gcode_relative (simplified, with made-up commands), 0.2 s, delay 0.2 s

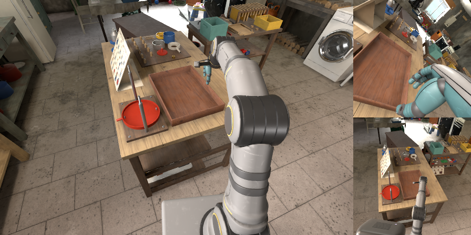R 604 -43 319, 1 0 -100, 100 -10 1, 46, tips 12 10 104, 18 69 105, 3 69 105. Base. Head -6 49. Camera 17 151 741, 66 -7 -75, -10 -99 0

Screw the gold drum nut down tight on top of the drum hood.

M100 (base) 4.3 -66.2 3.9
